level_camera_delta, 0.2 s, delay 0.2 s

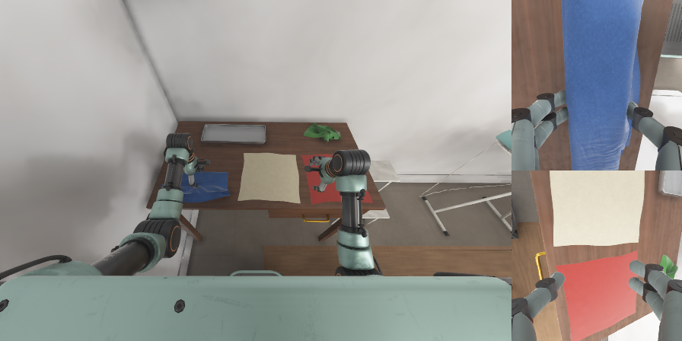R 246 570 376, -4 91 42, 0 -42 91, 80, tips 0 -49 146, 12 48 147, -12 48 147. L -261 679 426, 0 100 0, 0 0 -100, 65, tips 0 42 145, 12 -40 147, -12 -39 147. Base. Head 0 55. Camera 1560, 1 82 57, 100 -2 0

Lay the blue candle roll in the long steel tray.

R500500500500500500501t500500500i500500500m500500500 L499474506500500500485t500490499i500507499m500507499 E500500
